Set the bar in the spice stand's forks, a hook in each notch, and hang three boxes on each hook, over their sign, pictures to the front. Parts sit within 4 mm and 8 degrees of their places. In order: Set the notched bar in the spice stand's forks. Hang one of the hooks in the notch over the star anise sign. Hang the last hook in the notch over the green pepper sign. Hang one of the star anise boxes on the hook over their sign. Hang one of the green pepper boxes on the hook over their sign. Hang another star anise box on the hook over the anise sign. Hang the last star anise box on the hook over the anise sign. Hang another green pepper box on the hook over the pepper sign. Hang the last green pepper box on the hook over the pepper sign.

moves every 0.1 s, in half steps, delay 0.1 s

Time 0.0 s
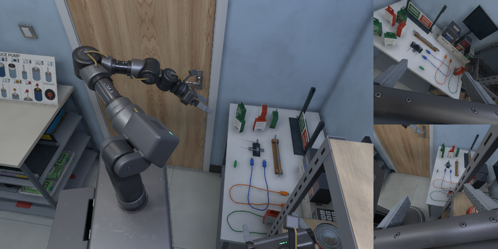C547 R549657316503560580596476514110e553640203 L522698459581558489513464408110e405642459

hold
B497500501
B489500505
B479500510
B467500516
B458499520
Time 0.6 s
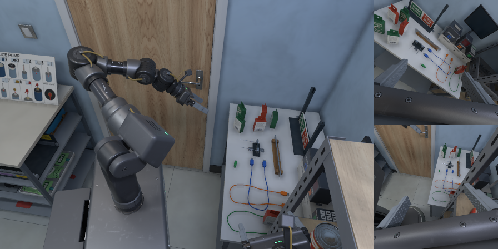C547 R545657317502560580596477516110e551640204 L515698460581558490515464408110e399642458

B448499525
L492498500 B441499527
B436498528
B433498531
L499498499 B429498532
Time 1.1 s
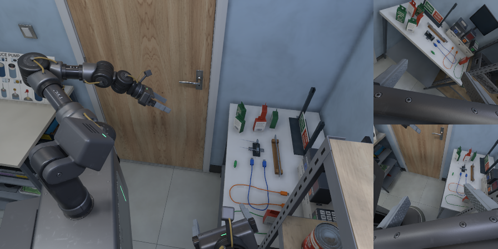C547 R515657320494560579594476525110e534640208 L472698460582558498523464410110e361642448

B428498531
R496498499 B431498532
B435498530
B440498527
L508502500 B446499524
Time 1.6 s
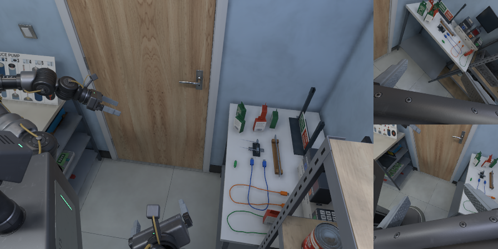C547 R478657321486560578590476535110e511640212 L420698455582557507533464413110e311642429

B454499520
B464499516
R504502498 L504500501 B475499512
R507502501 B486500505
hold
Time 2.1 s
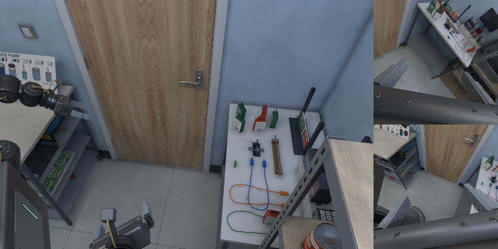C547 R459657319481560577588476541110e497640213 L392697449581557512538464415110e282642416

L510502501
hold
hold
hold
R494482495498498496500
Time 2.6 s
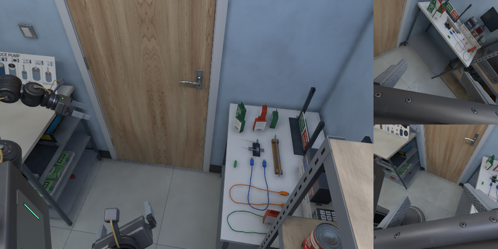C547 R460657319481560577588476541110e496640212 L394698449581558512539464415110e281642415

R500462492496494493500
R501438487493490490500
R495420482490486490500
R475400477488480489500
R457388473485476489500
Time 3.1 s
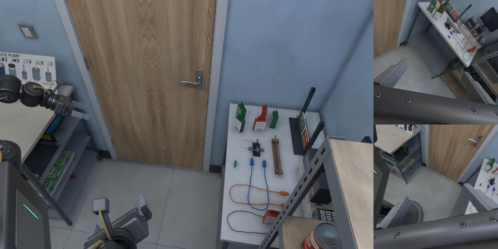C547 R459644316479566572583473549110e494631213 L394698449581558512539464415110e281642415

R440386471484474491500
R430392473484474491500e444394527
R423400471484476491500e427390514 L501500501
R421406470484476491500e412392506
R423416471484478491500e407402503
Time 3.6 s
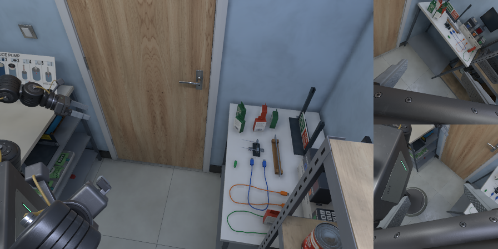C547 R441615308470578555566475571110e477602219 L394698449581558512539464415110e281642415

R431428474487484491500
R447446481491488492500
R463464487494492495500
R481482494e469478498
hold
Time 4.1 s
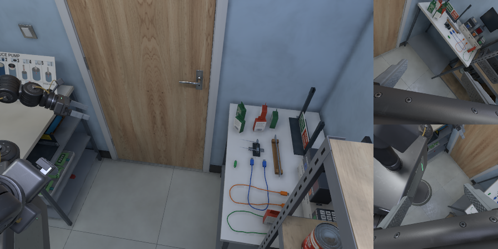C547 R429602303470583546557477579110e461588220 L393698449581558512539464415110e281642415

hold
hold
hold
B501500502
B505500508
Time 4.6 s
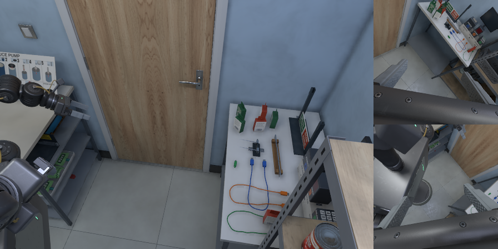C547 R429602303470583546557477579110e461588219 L393698449581558512539464415110e281642415

L500500500 B511500518
B516500529
L503502503 B522501539
R506500505499498501500 B527501548
R503500506 B531502555
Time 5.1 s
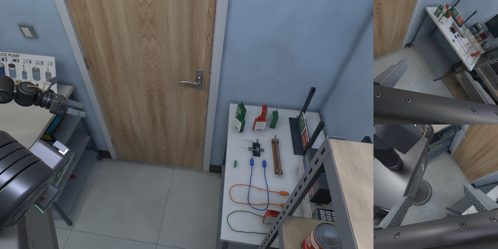C547 R435602312466583544550477584110e472588229 L385698454579558520546464419110e278642411

L500502503 B535502561
L497500500 B539502569
B542503574
B545503580
L500502503 B547504582
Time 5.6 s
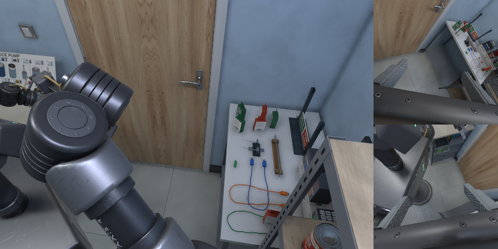C547 R448602341455583532525477594110e507588274 L361697464571558540566464434110e269642392

B548504584
L497502503 B548504586
B548504583
B546504581
B545504579
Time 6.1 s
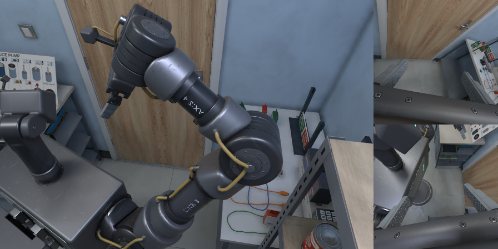C547 R452602373448583518498477597110e525588319 L335698468557558558582464455110e266642375

B543504575
B540503569
B537503563
B533502557
B528502549
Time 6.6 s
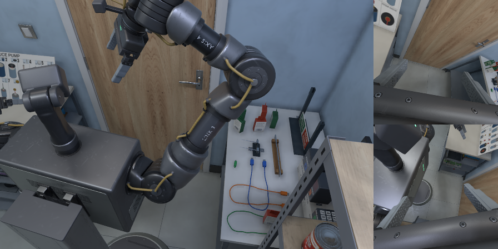C547 R447602403445583504473478594110e532588371 L310698465540558571591464478110e267642357

L501498499 B522502540
B517501531
B512501521
B507501512
R503500494 L503498500 B502501504
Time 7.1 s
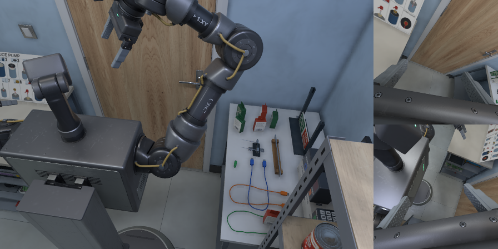C547 R443602417445583498462478590110e530588399 L299698462532558575593464489110e270642348

B500501497
B501501492
L500500497 B503501487
B504501479
R502500507500502500500 L502502504 B505501472
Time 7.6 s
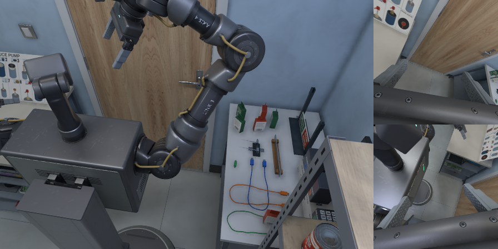C547 R444602415445583499465477591110e531588398 L302698465534558575592464486110e270642352

B506501467
B507501462
L503498500 B508501457
B509501451
B510501446
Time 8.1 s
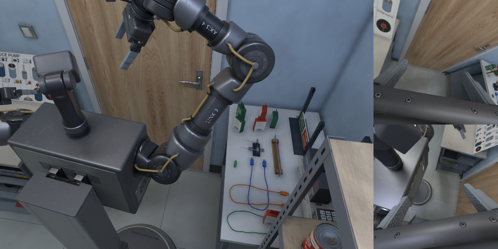C547 R452602415445583507477477595110e536588387 L317698482543558570590464474110e270642372

R501500501 B511500440
B512500435
L503500500 B513500431
B514500427
B514500423
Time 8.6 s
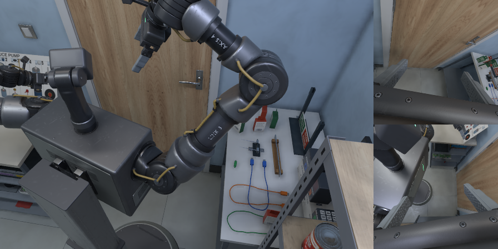C547 R464602412448583518497477597110e540588367 L347698506556558559582464456110e277642407

R501500499 B515500418
B515500415
B516500412
L503498500 B516499409
B517499407
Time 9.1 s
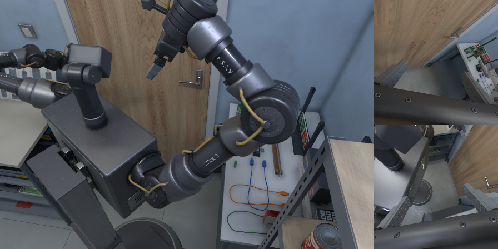C547 R478602404455583532524477594110e539588341 L391698526570558541567464436110e296642450

B517499404
L501500499 B518499403
B518499403
B518499402
B518499401
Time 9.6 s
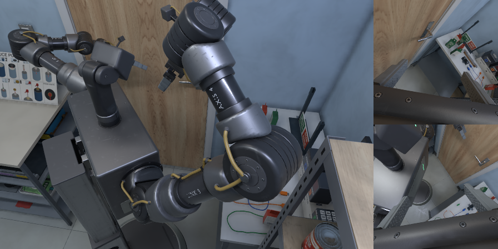C547 R491602391467583544552477582110e529588312 L447698534580558517544464418110e332642490

B518499401
R500500497 B518499401
B518498401
B518498402
B517498405
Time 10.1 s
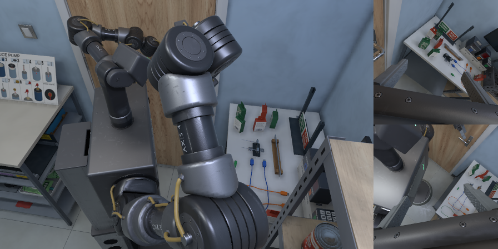C547 R499602373483583553576477561110e510588286 L504698523581558490515464408110e381642519

B517498407
B517499411
B517499414
B516499415
B515499418
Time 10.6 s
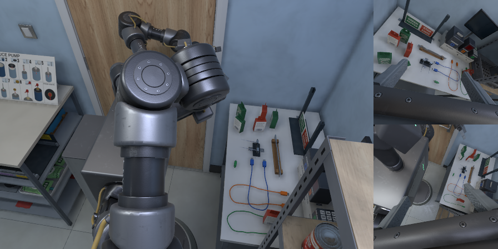C547 R501602355500583555591477535110e485588269 L551698497574558466486464408110e434642530

B514499421
L497498500 B514499426
B513499430
B512499435
B511499440
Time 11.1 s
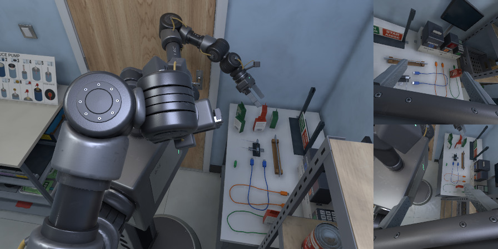C547 R499602340514583553597477510110e460588261 L583698464563558448463464414110e479642526

L499500501 B511499445
L499500501 B510499450
B509499455
L499500501 B508499460
R499500501 B506499467
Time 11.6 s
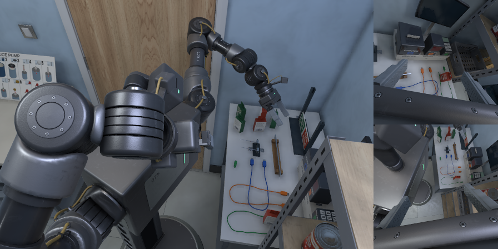C547 R495602329524583550597477491110e439588259 L602698435552558437447464423110e515642514

B505499472
B505500478
B504500484
R503500500 L500500503 B502500489
hold
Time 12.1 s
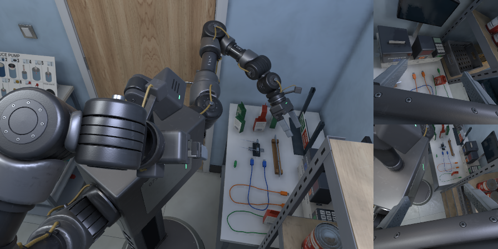C547 R492602325528583548596477484110e431588260 L607698422547558433441464428110e527642508

hold
hold
hold
hold
hold
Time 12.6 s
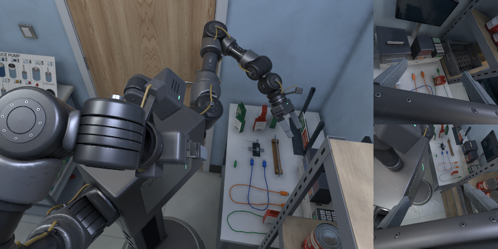C547 R492602326528583548596477484110e431588260 L607698423547558433441464428110e527642508

hold
hold
hold
hold
R500508500e500508500 L500508500e500508500
R500522500e500522500 L500522500e500522500
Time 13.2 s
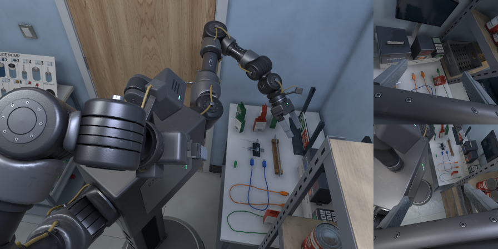C547 R492602325528583548596477484110e432588260 L607698423547558433441464428110e527642508

R501538499e501538499 L500538500e500538500
R500550500e503548494 L500550500e501546501
R500556500e504552490 L500554500e503550500
R500550500e503548494 L500550500e503546500
R499544499e501544499 L500544500e500544500
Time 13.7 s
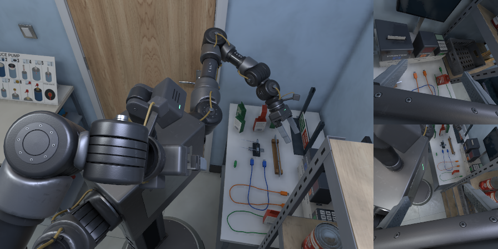C547 R492612325528583548596477484110e432597259 L607707423547558433441464428110e527651508

R499542499e499542501 L500542500e500542500
R500542500e499542501 L500540500e500544500
R500544500e500544500 L500544500e500544500
R500544500e501544501 L500544500e500544500
R500544500e500546500 L500546500e500544500
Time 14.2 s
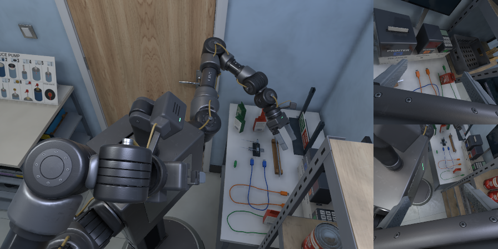C547 R492623325528583548596477484110e432608258 L607718423547558433441464428110e527662508

R500542500e500542503 L500542500e499544499
R499538501e496540507 L499536499e497542500
R499526501e495530511 L499524499e496534499
hold
R499502499 L499502501
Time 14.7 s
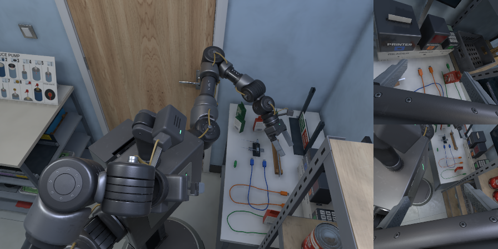C547 R492633325528583548596477484110e432618260 L607728423547558433441464428110e527672508

hold
L500502500
hold
L501502499500500500460
L503510508501504499460
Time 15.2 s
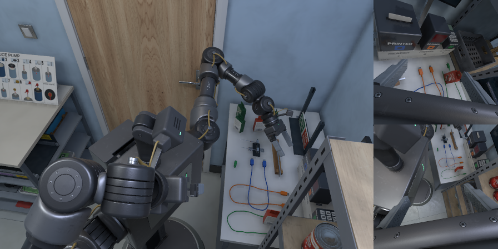C547 R492633325528583548596477484110e431618260 L607728423547558433441464428110e527673508

L508522524504512498460
L511530535506516497460
L511530535506518497460
L508528532506518497460
L509528531506518497465
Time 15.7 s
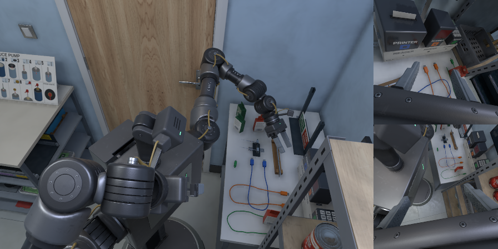C547 R492633325528583548596477484110e431618260 L609734429541559430433468433050e528674508

L510534536507524496500
L513544545508532491500
L516550550510536490500
L516552553510538490500
L514550552510540490500
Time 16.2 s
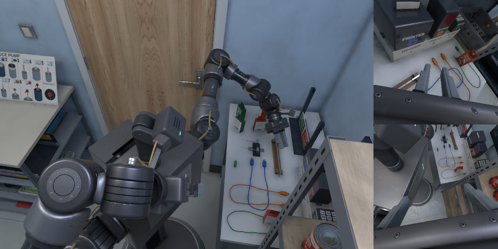C547 R492633325528583548596477484110e431618260 L611743438528561426418475448022e534674507

L513548551510540490500
L513546545508536488500
L511542541507532490500
R500500500 L508532532505526491500
L506524525504518493500
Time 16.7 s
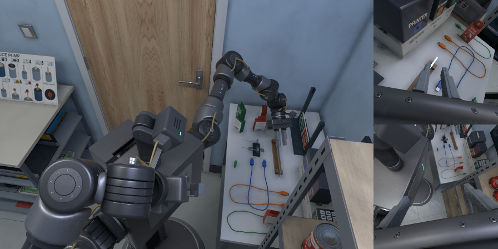C547 R492633325528583548596477484110e431618260 L615754450510565425404486476022e548674503

L506524525504518493500
L508534532503524491500
L510536534503524491500
L509532528501520493500
L506518517501512496500
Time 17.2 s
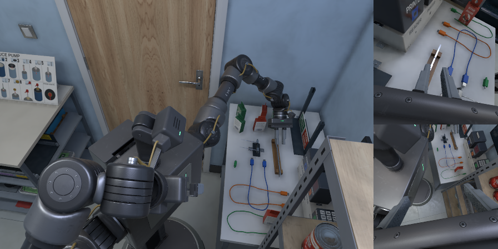C547 R492633325528583548596477484110e431618260 L617762458500567425400493494022e558676499

L500508508
L499500501
hold
hold
L509500522501504499500
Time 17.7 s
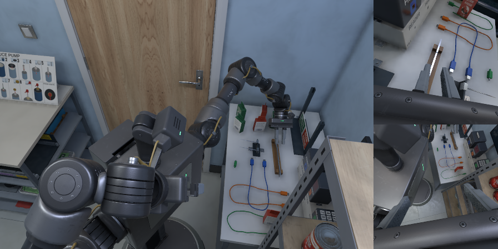C547 R492633325528583548596477484110e431618260 L617764460497567426400495500022e561677497

L517502543501508496500
L519504556501510496500
L514510549501512496500
L506518525501512496500
L496528496500510497500
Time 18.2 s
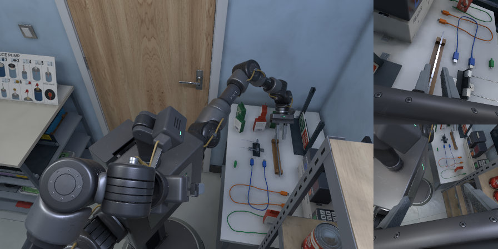C547 R492633325528583548596477484110e431618260 L620765470494568427400498506022e566679495

L491532475500508497500
L491530469500506497500
L495518479
hold
hold
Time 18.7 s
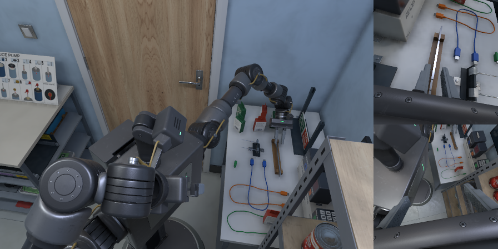C547 R492633325528583548596477484110e431618260 L619772466491568427401500513022e569682494

L500500500
hold
L498506493
L497518480
L495534465503502500500
L491544454
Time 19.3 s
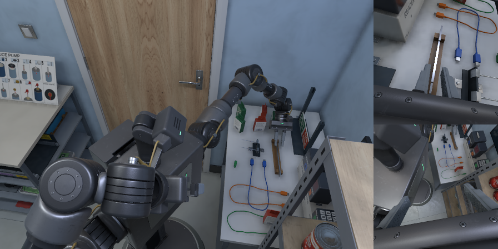C547 R492633325528583548596477484110e431618260 L619775462491568428401500513022e569684493

L491540456500500500500
L493530466
L497516480500500500478
L500508492
hold
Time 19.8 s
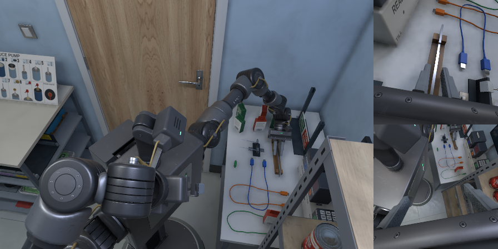C547 R492633325528583548596477484110e431618260 L618782455490568428401500513017e571687493

hold
hold
hold
L500490500
L500476500
L497460500500496500500e478476515
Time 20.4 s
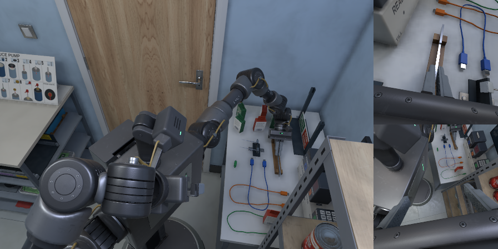C547 R493633325528583548596477484110e431618260 L618780455490569428401500513005e570686493

L493452502500492500500e468472519
L490444505500480500500
L482440508500468500500
L478432509497456500500
L476430511497450500500
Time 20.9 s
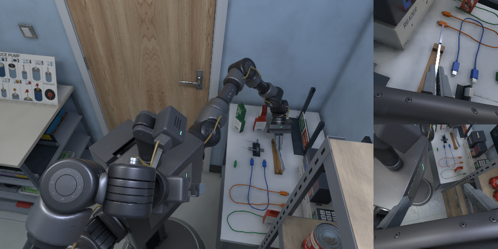C547 R493633325528583548596477484110e432618259 L615769456503569428400500496005e560679498

L482428513499446499500
L489430515500446500500
L495434517500446500500
L502436518500446500500
L506438520500446500500
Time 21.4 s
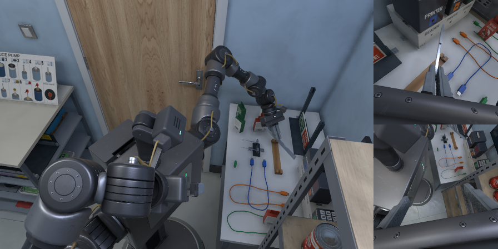C547 R492633325528583548596477484110e432618259 L612752460535569437413500451005e534669506

L508440521497446500500
L512442522499446499500e442484498
L516446524500446500500e456482494
L522448523500446500500
L525450526500446500500
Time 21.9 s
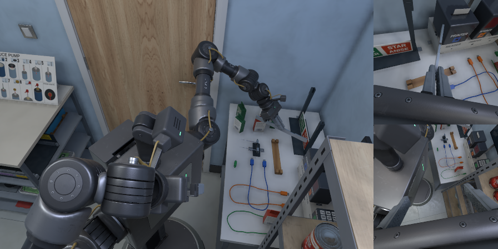C547 R492633325528583548596477484110e431618260 L615738466560569460445500417005e518664506

L528454526500446500500
L529456527500446500500
L532458527500446500500
L535460527500446500500
L538464527500446500500
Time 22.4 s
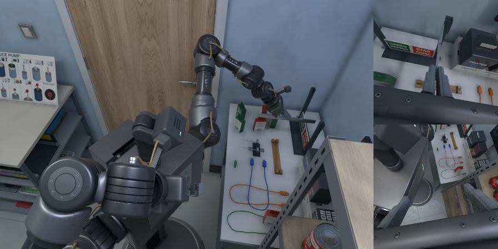C547 R492633325528583548596477484110e431618260 L623727473572569492489500401005e519654502

L539468528501446499500
L541470530501444499500
L542472528499444499500
L543474527499446499500
L545478528500446500500
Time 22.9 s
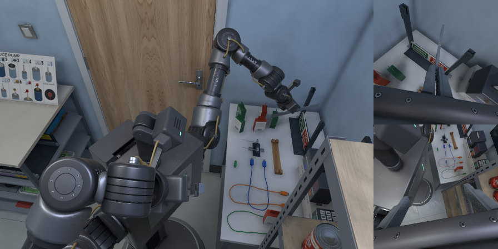C547 R493633325528583548596477484110e431618260 L634719480567569528539500408005e542638487

L546482530500446500500
L549484530500444500500
L550488528501444499500
L552490529501444499500
L553494528501446499500
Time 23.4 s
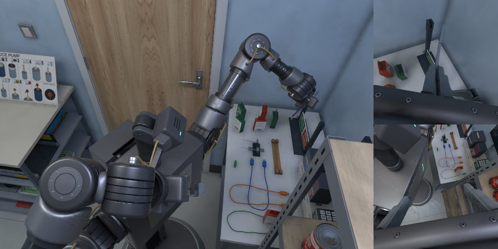C547 R493633325528583548596477484110e431618260 L646715488546569557578500437005e567635469

L555500527500446500500
L557506526500448500500
L560512526501448499500
L554516521501458499500
L540518516503470500500
